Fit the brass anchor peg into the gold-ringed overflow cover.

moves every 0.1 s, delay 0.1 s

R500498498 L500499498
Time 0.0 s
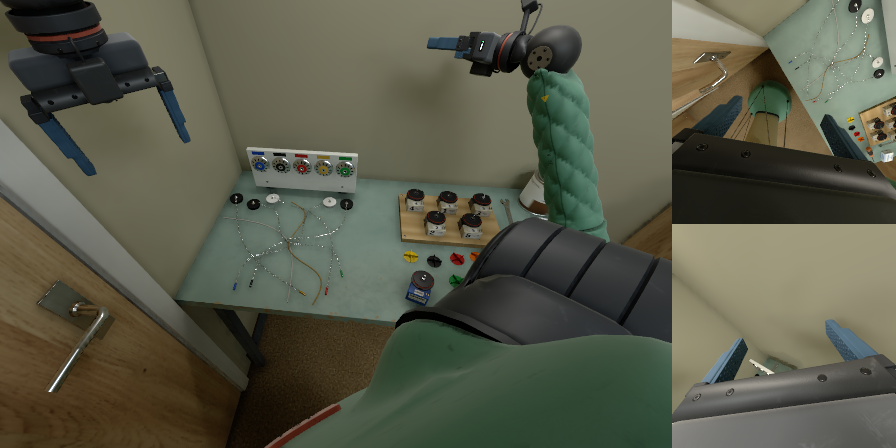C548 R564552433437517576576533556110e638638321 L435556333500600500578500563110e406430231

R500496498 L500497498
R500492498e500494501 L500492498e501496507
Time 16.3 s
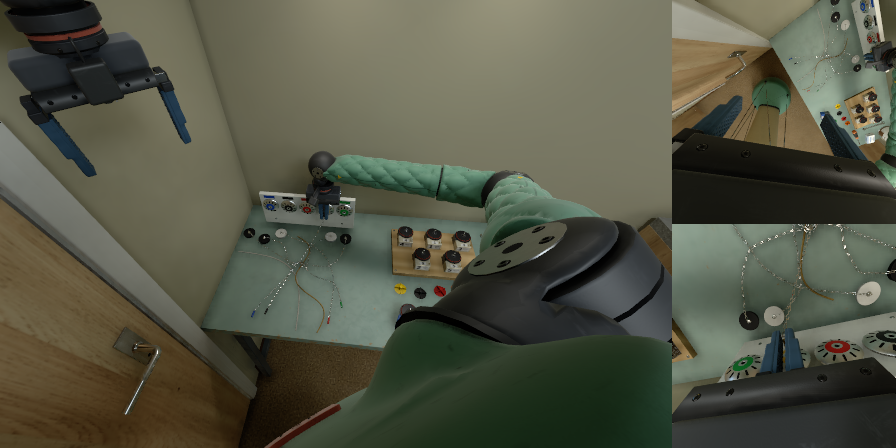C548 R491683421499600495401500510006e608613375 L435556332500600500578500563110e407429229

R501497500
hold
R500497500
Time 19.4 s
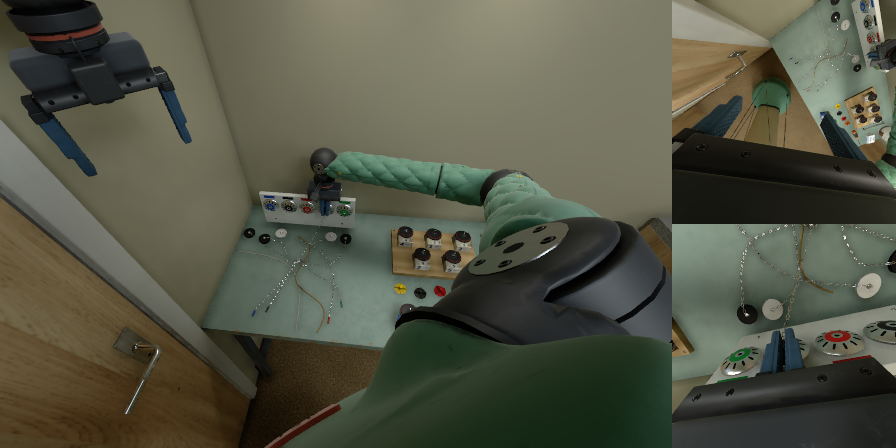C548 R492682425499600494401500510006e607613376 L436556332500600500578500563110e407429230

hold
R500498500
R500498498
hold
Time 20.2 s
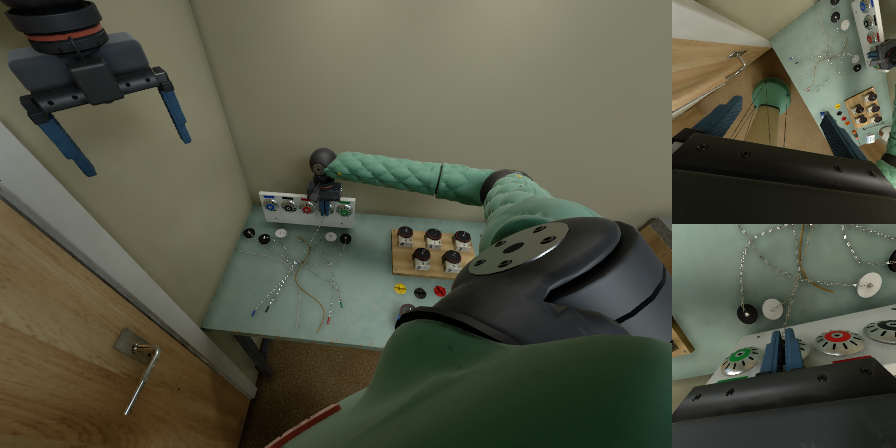C548 R492682425499600494401500510006e607613375 L435556332500600500578500563110e407429229

hold
R500498501
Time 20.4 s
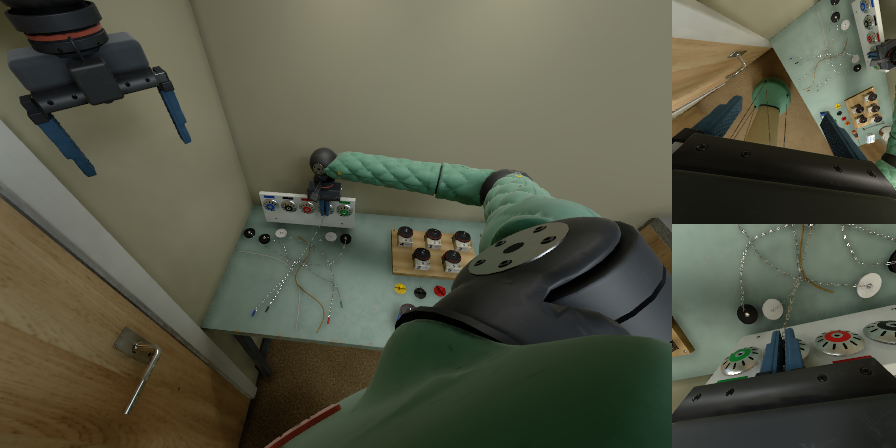C548 R492682425499600494401500510006e607613376 L435555332500600500578500563110e407429230

R500498500501500499524
hold
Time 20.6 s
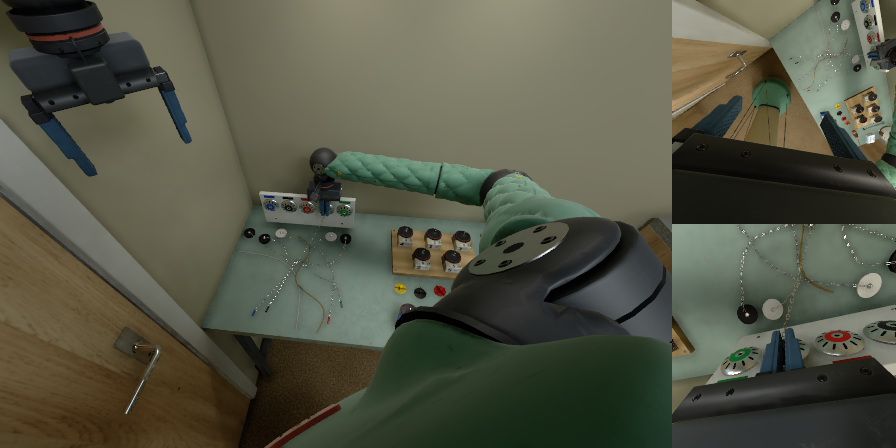C548 R492682425500600494401500510012e607613376 L435556332500600500578500563110e407429230

R500499499501500500500
hold
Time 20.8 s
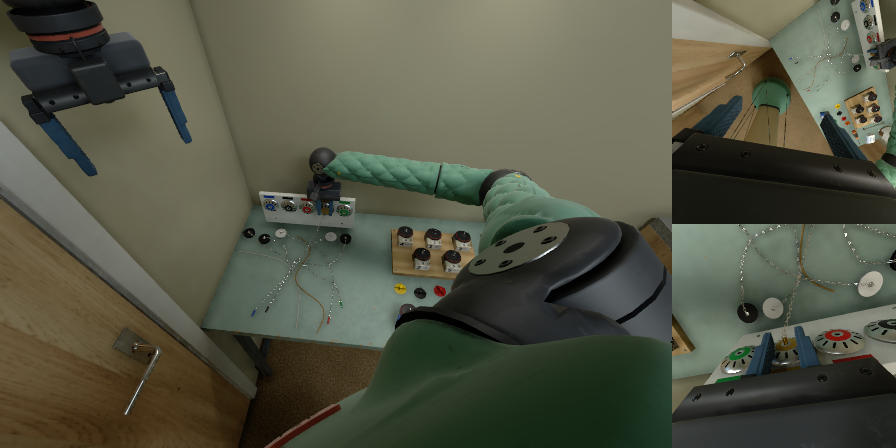C548 R492683425500600494401500510030e607613375 L435556332500600500578500563110e407429229

hold
R499497498
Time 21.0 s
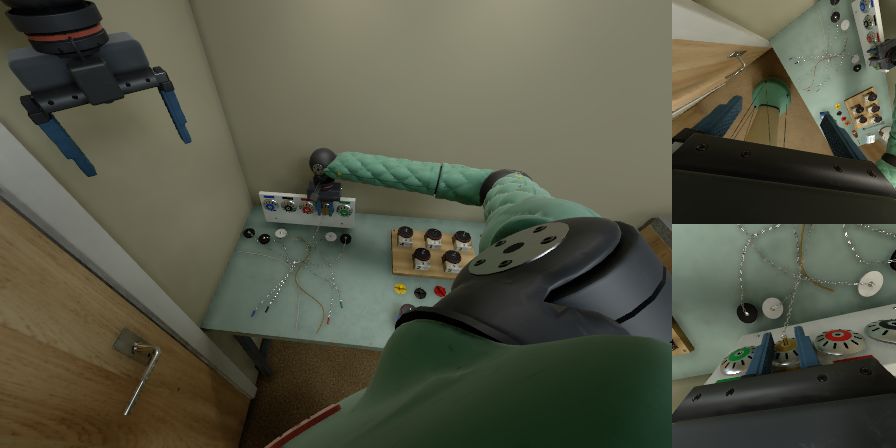C548 R492683425500600495401500510030e607613375 L435556332500600500578500563110e407429229

hold
hold
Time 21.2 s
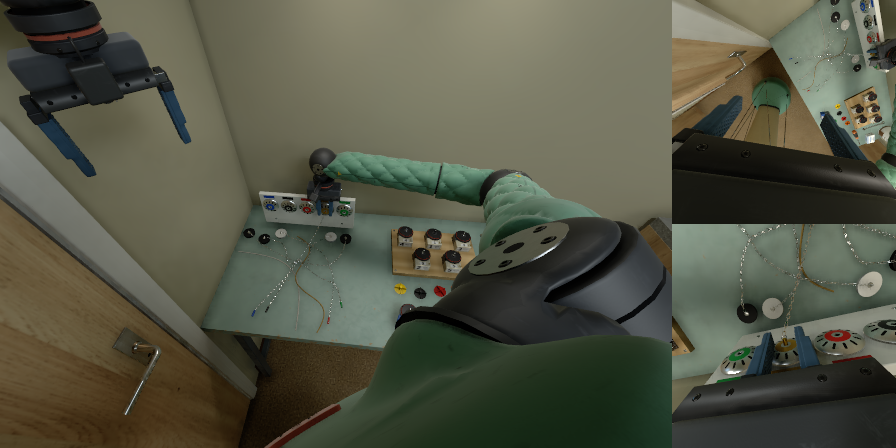C548 R492682425500600495401500510030e607613375 L435555332500600500578500563110e407429229

hold
R499491492503500502500
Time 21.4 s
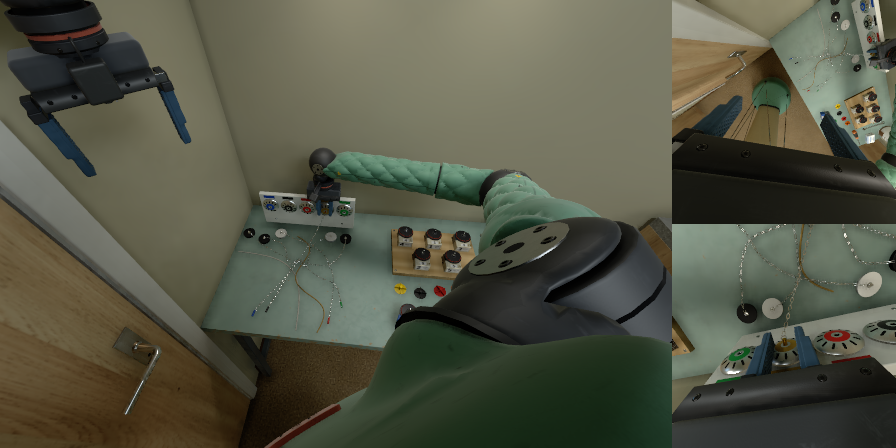C548 R492682425500600495401500510030e607613376 L435556332500600500578500563110e407429229

R497484485506501505500
R496480481509501508500
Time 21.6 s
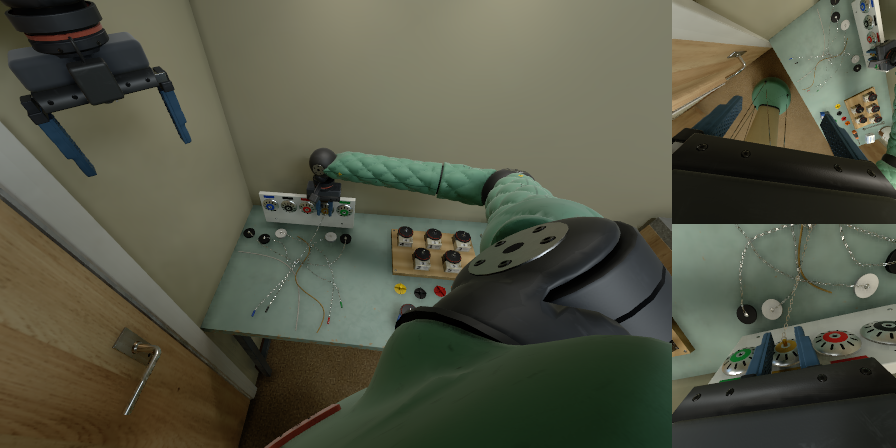C549 R492681423498600497401498510030e608612375 L435556332500600500578500563110e407429229

R496479480512500511540
R495480479514500512500
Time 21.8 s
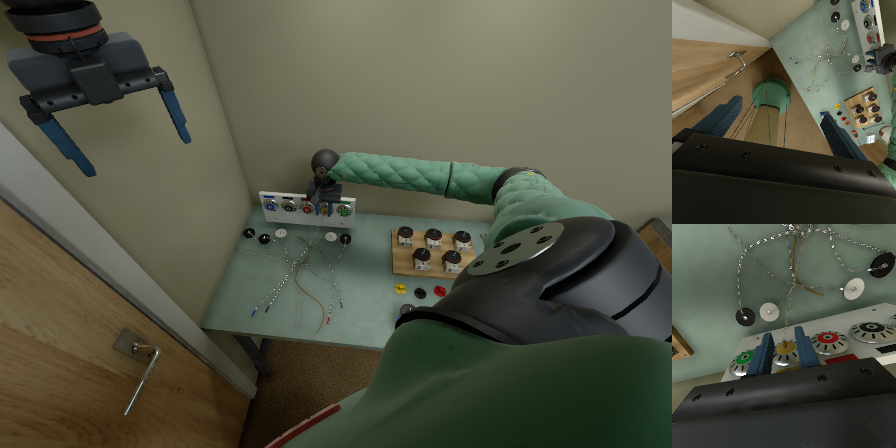C548 R490676418489599507401488510030e615608373 L435555332500600500578500563110e407429229

R495482480514500512500
R494483481514500512500
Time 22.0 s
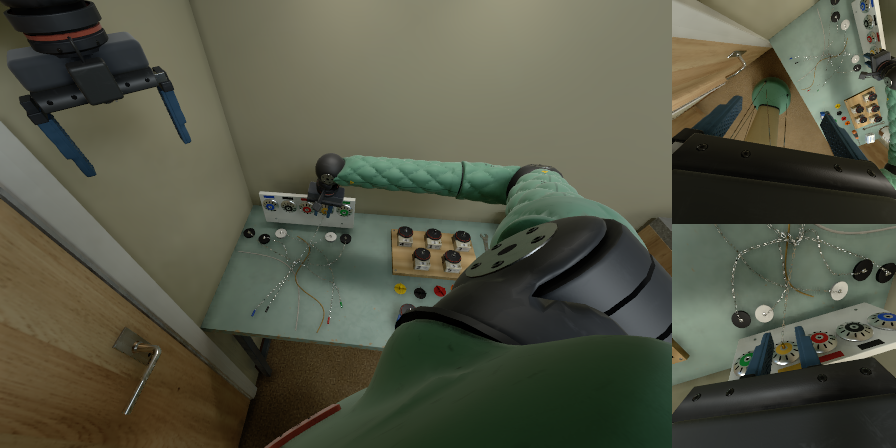C548 R489673415482597515402481509042e618606372 L435555332500600500578500563110e406429229

R494484481514500513500
R494484480514500513500
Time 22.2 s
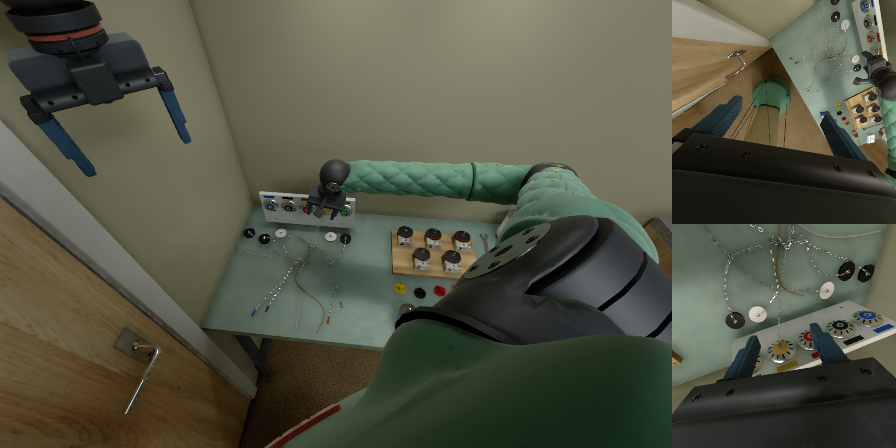C548 R488670412474593525404472507070e623603370 L435556332500600500578500563110e406429230

R495484481513501511500
R496486483511501509500
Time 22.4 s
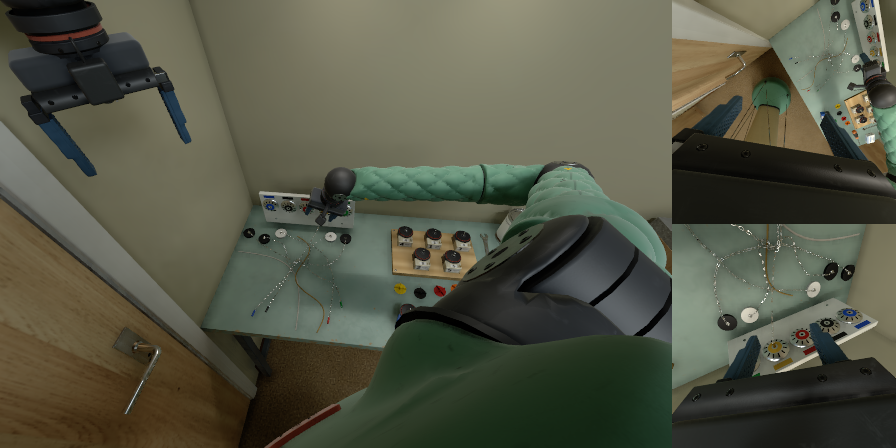C548 R487666407465586536408461503070e629600366 L435556332500600500578500563110e406429230

R497490487508500507500
R498494492504500504500
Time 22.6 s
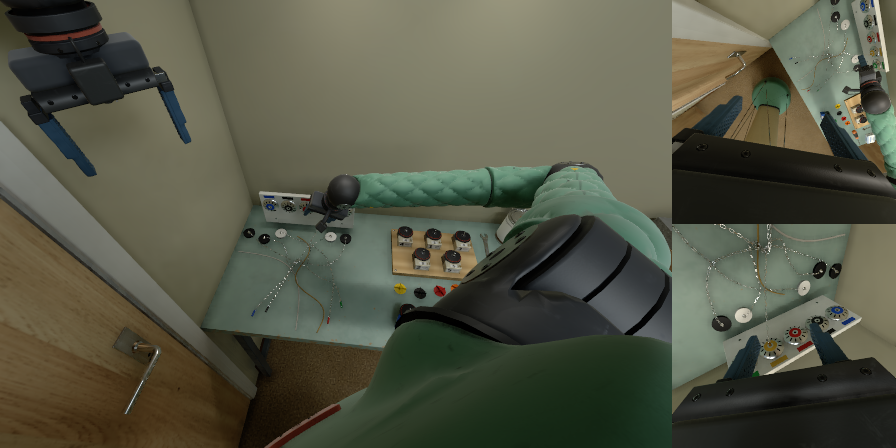C548 R486664405461583540410457502070e630600365 L435556332500600500578500563110e406429230

hold
hold
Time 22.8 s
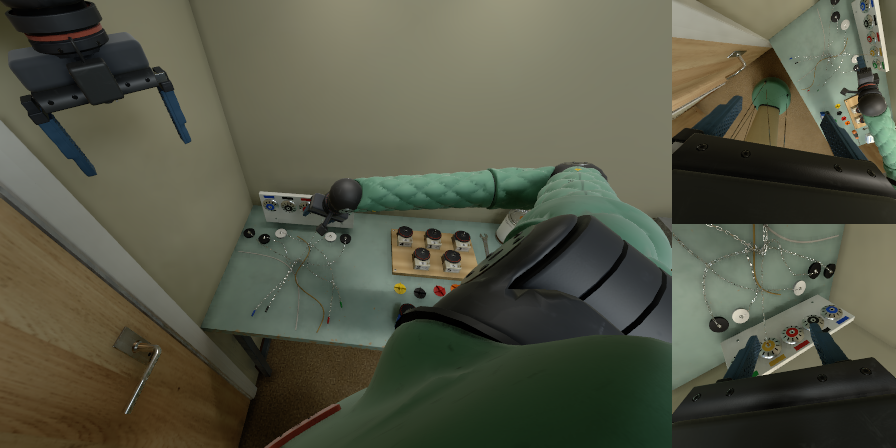C548 R486663404459581542411455501070e632599365 L435556332500600500578500563110e406429230

hold
hold
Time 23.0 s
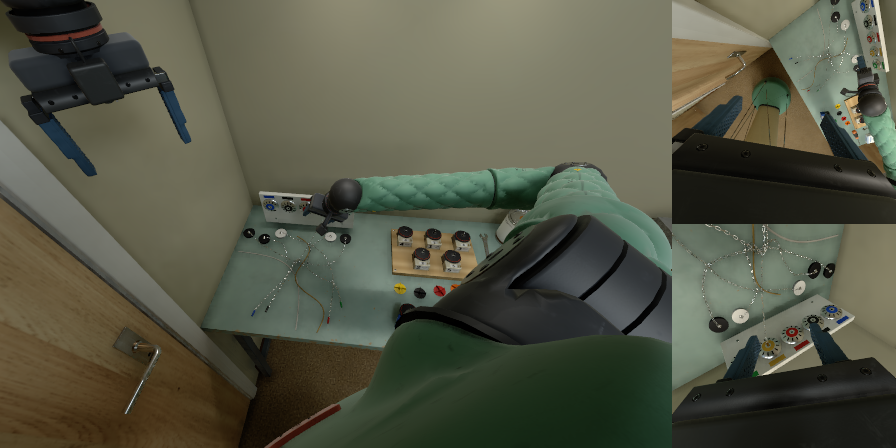C548 R486664404459581542411455501070e632599365 L435556332500600500578500563110e406429230

hold
hold
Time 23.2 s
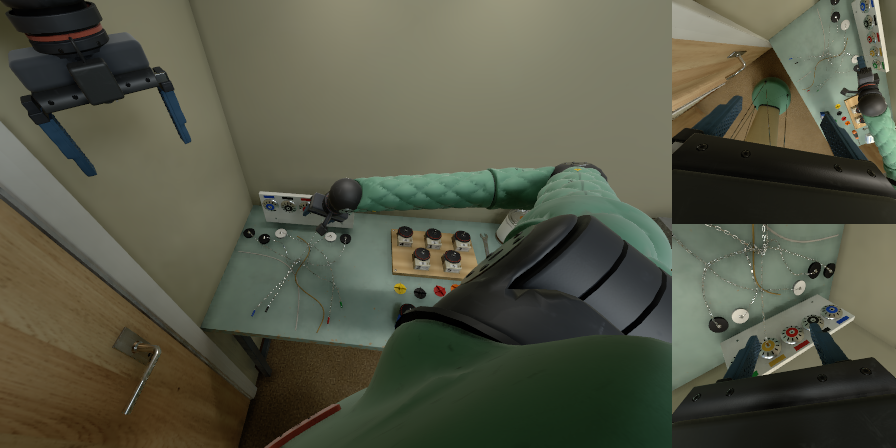C548 R486664404459581542411455501070e632599364 L435556332500600500578500563110e406429230

hold
hold
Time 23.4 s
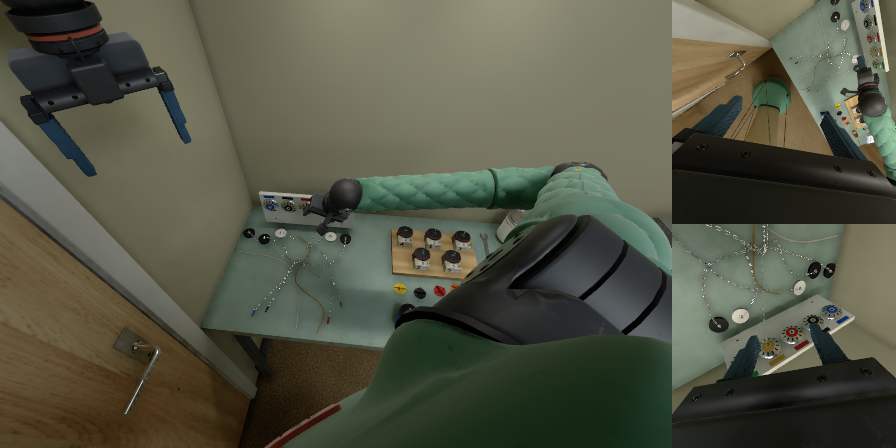C548 R486663404459581542411455501070e632599364 L435556332500600500578500563110e406429230

R500499499
hold
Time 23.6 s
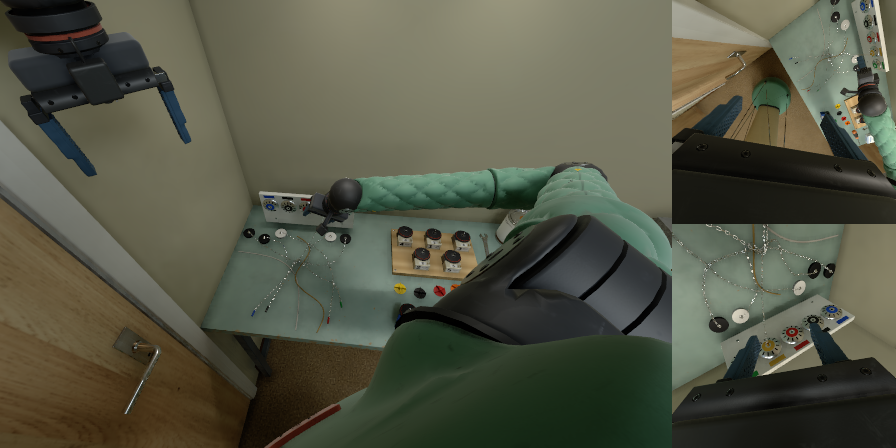C548 R486664404459581542411455501070e632599365 L435556332500600500578500563110e406429230

hold
hold
